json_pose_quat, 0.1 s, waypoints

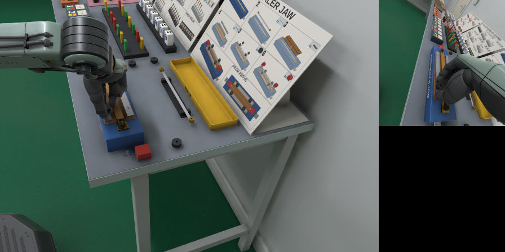R 528 -106 877, -1 0 -100, 53 85 0, 26, tips 19 34 148, 31 79 151, 8 79 150, -14 48 79. Base. Camera 375 -690 1361, 42 60 -68, 86 -51 7
{"arm": {"position": [0.528, -0.106, 0.877], "rotation": [0.004, -0.273, -0.962, 0.000], "gripper": 0.026, "thumb": [0.019, 0.034, 0.148], "index": [0.031, 0.079, 0.151], "middle": [0.008, 0.079, 0.150], "ring": [-0.014, 0.048, 0.079]}, "base": [0.000, 0.000, 0.000]}

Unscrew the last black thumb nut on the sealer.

{"arm": {"position": [0.528, -0.106, 0.876], "rotation": [-0.001, -0.440, -0.898, 0.001], "ring": [-0.014, 0.048, 0.080]}, "base": [-0.001, 0.000, 0.000]}
